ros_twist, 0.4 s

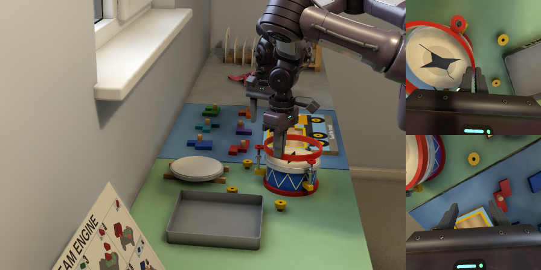R 532 -208 129, 0 0 -100, 99 -14 0, 60. L 426 5 124, 0 0 -100, 25 97 0, 6. Base. Camera 56 1448 745, 35 -86 -36, -92 -38 1

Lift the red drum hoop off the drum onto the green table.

right_twist: {linear: {x: 0.000, y: 0.000, z: 0.000}, angular: {x: 0.00, y: 0.00, z: 0.00}}
right_gripper: {position: 0.060}
left_twist: {linear: {x: -0.001, y: 0.001, z: 0.029}, angular: {x: 0.00, y: 0.00, z: 0.00}}
left_gripper: {position: 0.000}
cmd_vel: {linear: {x: 0.000, y: 0.000}, angular: {z: 0.000}}
